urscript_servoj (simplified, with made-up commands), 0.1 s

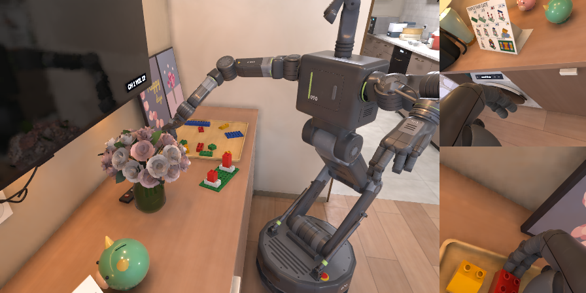R joints 85 60 -117 72 -128 54 -82, 519 -553 28, 0 0 -100, 49 -87 0, 32, tips 15 23 125, 24 69 126, 6 70 125, -10 40 66, -21 39 60. L joints 57 103 -38 124 90 -66 28, 360 419 328, 0 0 -100, -100 0 0, 77, tips 15 0 124, 24 -93 126, 6 -93 125, -10 -40 66, -21 -39 60. Torso joints 297. Base. Camera 983 671 692, -47 -75 -47, -84 54 0
right: servoj([1.4784, 1.0413, -2.0398, 1.2505, -2.2287, 0.9339, -1.4341])
right: rq_move(171)
right: set_thumb([0.015, 0.023, 0.125])
right: set_index([0.024, 0.069, 0.126])
right: set_middle([0.006, 0.070, 0.125])
right: set_ring([-0.010, 0.040, 0.066])
right: set_little([-0.021, 0.039, 0.060])
left: servoj([0.9876, 1.8039, -0.6644, 2.1615, 1.5673, -1.1551, 0.4836])
left: rq_move(49)
left: set_thumb([0.015, 0.000, 0.124])
left: set_index([0.024, -0.093, 0.126])
left: set_middle([0.006, -0.093, 0.125])
left: set_ring([-0.010, -0.040, 0.066])
left: set_little([-0.021, -0.039, 0.060])
set_torso([0.297])
set_base([0.000, 0.000, 0.0000])

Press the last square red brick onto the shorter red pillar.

right: servoj([1.4765, 1.0398, -2.0396, 1.2476, -2.2276, 0.9320, -1.4347])
right: rq_move(218)
right: set_thumb([0.015, 0.025, 0.125])
right: set_index([0.024, 0.065, 0.126])
right: set_middle([0.006, 0.067, 0.125])
right: set_ring([-0.010, 0.040, 0.065])
right: set_little([-0.021, 0.039, 0.059])
left: rq_move(50)
left: set_ring([-0.010, -0.040, 0.065])
left: set_little([-0.021, -0.040, 0.059])
set_base([0.000, 0.000, 0.0003])
